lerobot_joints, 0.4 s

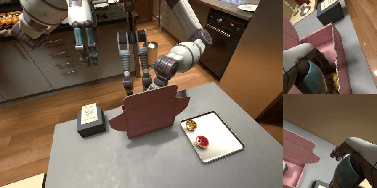R joints 82 43 -43 121 49 -105 53, 674 -165 389, 0 0 -100, 100 0 0, 119, tips 21 -14 152, 30 130 154, 6 130 155. L joints 61 28 -50 96 49 -75 -14, 703 43 35, -1 20 -98, -50 85 18, 54, tips 21 -21 154, 30 -95 155, 6 -95 155. Torso joints 497. Base. Camera 1130 -43 610, -69 5 -72, 13 99 -6
{"right_j1.pos": 82.1, "right_j2.pos": 42.6, "right_j3.pos": -42.6, "right_j4.pos": 121.4, "right_j5.pos": 49.4, "right_j6.pos": -104.9, "right_j7.pos": 53.4, "right_grip.pos": 100, "right_thumb_x.pos": 21.3, "right_thumb_y.pos": -13.6, "right_thumb_z.pos": 151.9, "right_index_x.pos": 29.9, "right_index_y.pos": 129.6, "right_index_z.pos": 153.6, "right_middle_x.pos": 5.7, "right_middle_y.pos": 130.3, "right_middle_z.pos": 154.5, "left_j1.pos": 60.9, "left_j2.pos": 28.2, "left_j3.pos": -50.4, "left_j4.pos": 96.1, "left_j5.pos": 48.7, "left_j6.pos": -74.6, "left_j7.pos": -13.7, "left_grip.pos": 45, "left_thumb_x.pos": 20.9, "left_thumb_y.pos": -20.9, "left_thumb_z.pos": 153.6, "left_index_x.pos": 30.1, "left_index_y.pos": -95.0, "left_index_z.pos": 154.7, "left_middle_x.pos": 5.8, "left_middle_y.pos": -95.3, "left_middle_z.pos": 154.7, "t1.pos": 497.3, "forward.pos": 0.0, "left.pos": 0.0, "turn_left.pos": 0.0}

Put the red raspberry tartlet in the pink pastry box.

{"right_j1.pos": 82.1, "right_j2.pos": 42.6, "right_j3.pos": -42.5, "right_j4.pos": 121.5, "right_j5.pos": 49.4, "right_j6.pos": -104.9, "right_j7.pos": 53.4, "right_grip.pos": 100, "right_thumb_x.pos": 21.2, "right_thumb_y.pos": -13.5, "right_thumb_z.pos": 151.9, "right_index_x.pos": 30.0, "right_index_y.pos": 129.5, "right_index_z.pos": 153.6, "right_middle_x.pos": 5.7, "right_middle_y.pos": 130.2, "right_middle_z.pos": 154.5, "left_j1.pos": 61.5, "left_j2.pos": 28.1, "left_j3.pos": -50.1, "left_j4.pos": 96.8, "left_j5.pos": 48.7, "left_j6.pos": -75.7, "left_j7.pos": -12.7, "left_grip.pos": 48, "left_thumb_x.pos": 21.0, "left_thumb_y.pos": -19.3, "left_thumb_z.pos": 153.6, "left_index_x.pos": 30.0, "left_index_y.pos": -96.6, "left_index_z.pos": 154.8, "left_middle_x.pos": 5.8, "left_middle_y.pos": -96.5, "left_middle_z.pos": 154.7, "t1.pos": 497.3, "forward.pos": 0.0, "left.pos": 0.0, "turn_left.pos": 0.0}
